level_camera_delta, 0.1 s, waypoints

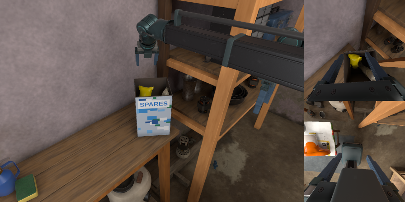R 399 433 576, 0 100 0, 72 0 70, 80. L -27 393 855, -6 84 54, 100 0 10, 70. Camera 748, 0 58 81, 100 0 0

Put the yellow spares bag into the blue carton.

done
